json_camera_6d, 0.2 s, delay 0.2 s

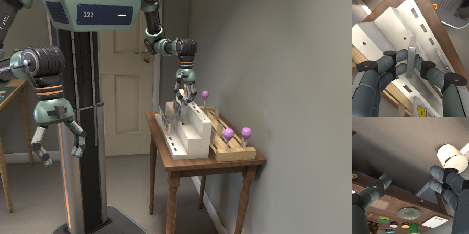R -284 98 701, 9 97 23, 68 -23 70, 56, tips 0 -37 145, 12 36 146, -12 36 146. L 41 -72 1246, -2 93 35, -91 -16 39, 5, tips 0 12 145, 12 -10 147, -12 -11 147. Base. Camera 630, 6 -93 -37
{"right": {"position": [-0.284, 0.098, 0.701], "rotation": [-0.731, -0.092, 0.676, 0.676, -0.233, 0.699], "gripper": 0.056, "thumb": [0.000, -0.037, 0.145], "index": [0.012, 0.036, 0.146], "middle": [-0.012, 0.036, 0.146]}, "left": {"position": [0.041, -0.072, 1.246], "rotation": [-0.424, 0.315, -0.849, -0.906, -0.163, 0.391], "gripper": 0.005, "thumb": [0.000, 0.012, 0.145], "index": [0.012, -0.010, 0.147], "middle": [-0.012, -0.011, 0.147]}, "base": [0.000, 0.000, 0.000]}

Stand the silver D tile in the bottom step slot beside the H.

{"right": {"position": [-0.283, 0.097, 0.701], "rotation": [-0.731, -0.092, 0.676, 0.676, -0.232, 0.700], "gripper": 0.057, "thumb": [0.000, -0.037, 0.145], "index": [0.012, 0.037, 0.146], "middle": [-0.012, 0.037, 0.146]}, "left": {"position": [-0.016, -0.027, 1.305], "rotation": [0.123, 0.377, -0.918, -0.992, 0.033, -0.119], "gripper": 0.000, "thumb": [0.000, 0.001, 0.140], "index": [0.012, -0.001, 0.143], "middle": [-0.012, -0.004, 0.144]}, "base": [0.000, 0.000, 0.000]}
